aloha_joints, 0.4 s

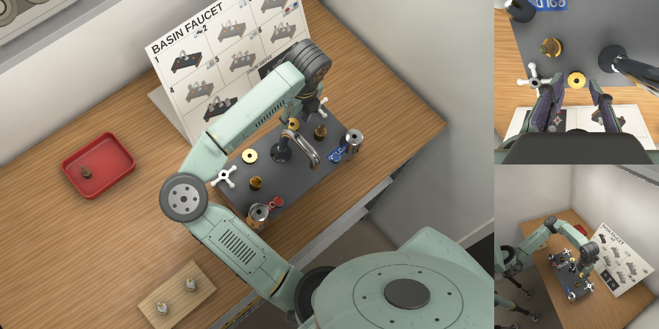R joints -21 107 70 104 68 105 -88, 594 -256 114, 0 0 -100, 3 100 0, 44. Torso joints 579. Base. Camera 222 269 1328, 27 -28 -92, -64 -77 5
[-0.359, 1.875, 1.216, 1.807, 1.179, 1.827, -1.529, 0.37, 0.579, 0.000, 0.000, 0.000]

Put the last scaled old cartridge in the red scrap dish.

[-0.271, 1.952, 1.140, 1.756, 1.092, 1.886, -1.450, 0.37, 0.578, 0.000, 0.000, 0.000]
